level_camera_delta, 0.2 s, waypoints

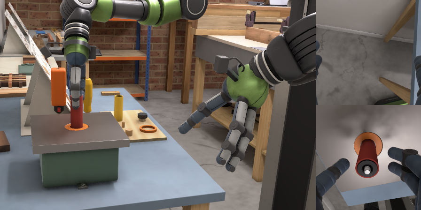R -188 275 958, -1 100 -1, -15 1 99, 54, tips 0 -36 146, 12 35 147, -12 35 146. L 93 246 632, -56 79 -23, -38 -1 92, 126, tips 0 75 145, 12 -74 147, -12 -74 147. Base. Camera 466, 1 28 96, 100 -5 0

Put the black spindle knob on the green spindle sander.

R509443523500500500499t500500500i500500500m500500500 L500500500500500500500
